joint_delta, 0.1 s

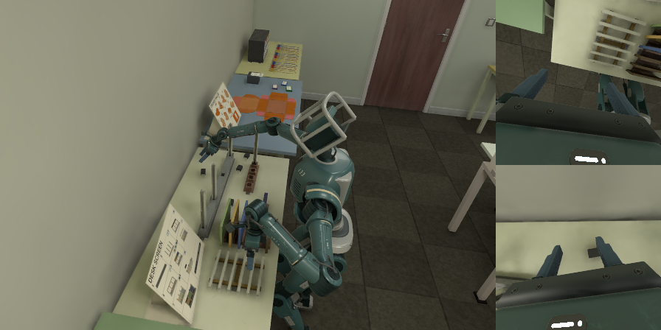R joints 84 46 -106 50 -68 35 -18, 688 -415 148, 60 14 -79, 23 -97 -1, 64. L joints 109 98 -80 125 106 -116 30, 269 420 354, 0 0 -100, 0 -100 0, 110. Torso joints 376. Base. Camera 204 1254 1342, 10 -81 -58, -99 -16 5

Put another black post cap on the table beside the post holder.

R491494498491498492504500
